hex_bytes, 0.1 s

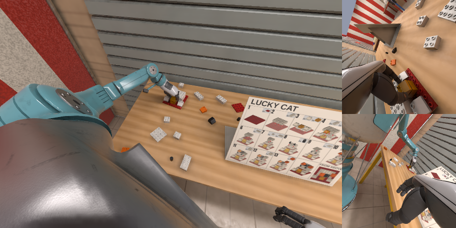R 355 508 -45, -10 98 14, -57 -17 81, 60, tips 15 10 125, 21 84 126, 4 85 125. L 16 538 546, 16 93 34, -90 0 44, 16, tips 15 -26 124, 15 -67 125, 7 -45 62. Base. Head 45 52. Camera 588, 0 79 62, 100 0 0

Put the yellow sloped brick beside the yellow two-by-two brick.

80080080080080080061280080080080080080080080080080E801824800800800FFF8017F07F380280D7F3800800800800800800800800
